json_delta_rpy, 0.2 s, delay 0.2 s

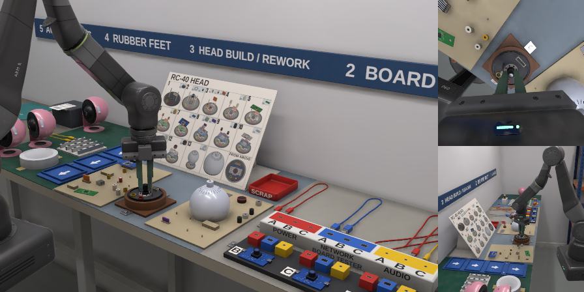R 398 -227 63, -1 0 -100, 62 -78 0, 13. Base. Camera -630 -959 596, 84 43 -33, 45 -89 1

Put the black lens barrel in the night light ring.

{"arm": {"position": {"x": -0.3, "y": -0.2, "z": -2.6}, "grip": 0.08}}
